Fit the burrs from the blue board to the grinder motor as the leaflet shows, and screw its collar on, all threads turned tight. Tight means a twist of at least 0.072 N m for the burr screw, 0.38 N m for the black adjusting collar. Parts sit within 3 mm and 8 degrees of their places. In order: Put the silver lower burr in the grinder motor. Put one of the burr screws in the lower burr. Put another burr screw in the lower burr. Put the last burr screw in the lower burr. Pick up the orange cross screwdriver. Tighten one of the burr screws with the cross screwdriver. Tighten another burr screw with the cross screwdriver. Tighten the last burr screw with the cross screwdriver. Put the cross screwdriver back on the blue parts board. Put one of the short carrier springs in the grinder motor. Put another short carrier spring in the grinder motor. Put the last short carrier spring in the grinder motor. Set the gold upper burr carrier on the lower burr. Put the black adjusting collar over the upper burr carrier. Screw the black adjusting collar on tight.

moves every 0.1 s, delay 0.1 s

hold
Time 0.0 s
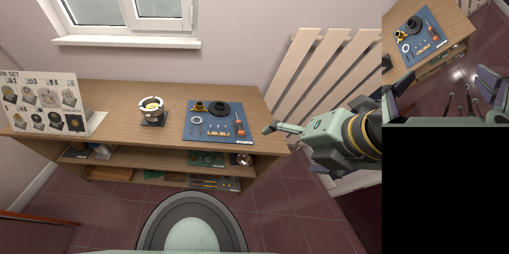C547 R561566296502589546579527445120e582579211

Re502502506
Re505507513
hold
Re502503506
hold
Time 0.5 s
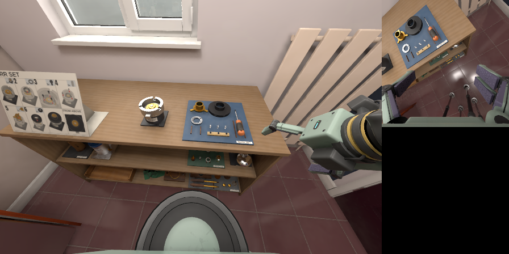C547 R561566296502589546579527445120e583581214

hold
hold
B503502500
B513507500
B527514500
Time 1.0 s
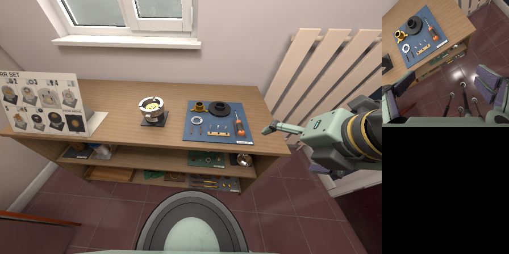C547 R561566296502588547579527445120e583582215

B538519500
B543522500
B538519500
B528514500
B513506500
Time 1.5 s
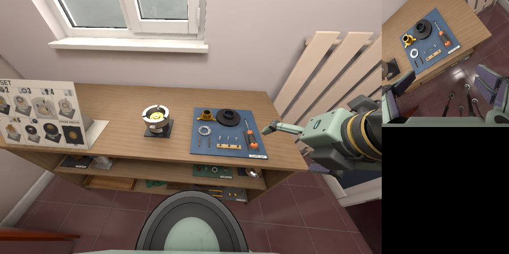C547 R561566296503589546579526445120e584581213

hold
hold
hold
hold
hold
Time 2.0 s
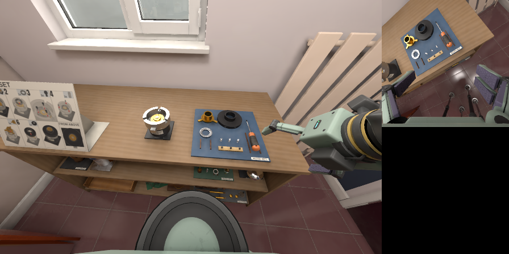C547 R561566296502589546579526445120e583581215

hold
hold
R499499501500499500500
R497498502500498501500
R494497503501496503500
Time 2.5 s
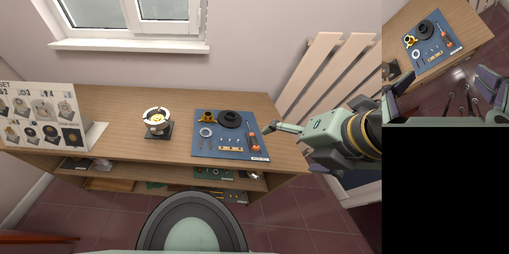C547 R561566296502589546580527446120e583581215

R491496504501494504500e504503511
R489494506501492504500e506503516
R486493507501490505500e506502518
R483491507502488506500e506503520
R481490507502486507500e507505525
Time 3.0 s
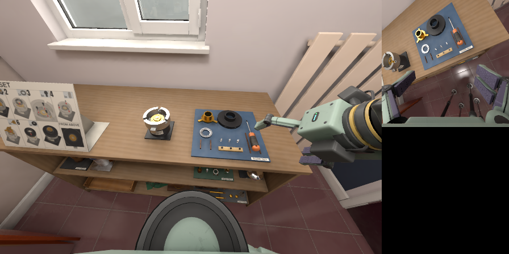C547 R555563299488587547584534458120e586582221

R480488507502484508500e507505527
R477485506502482510500e507506531
R476483504502480510500e506505533
R475482502503478511500e504505536
R475480500503477512500e503507538
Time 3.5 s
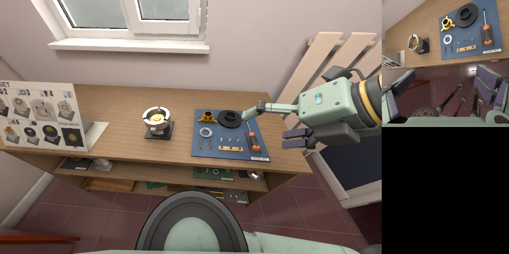C547 R543555302459581542586549489120e589584237

R475478497503475513500e501507543
R476476494503473514500e499507545
R479474491504471515500e496508547
R483472489504469516500e493508550
R487472487504468517500e490508549
